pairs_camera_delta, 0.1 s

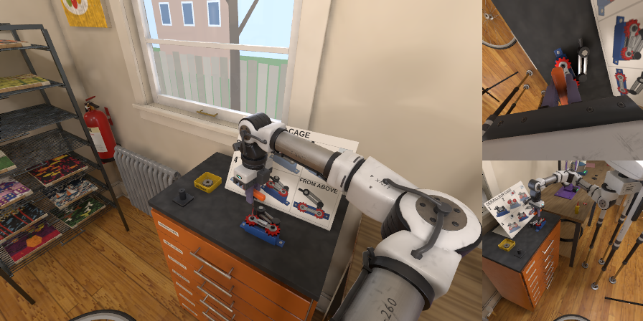R 34 108 659, 0 83 55, 70 -39 60, 15. Base. Head -8 33. Camera 595, 0 -84 -55

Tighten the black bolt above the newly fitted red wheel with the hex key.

position x=+1 y=+1 z=+2 rotation rx=+0.0 ry=+26.4 rz=+17.2 grip=-15 | base forward=+0 left=+0 turn_left=+0.0
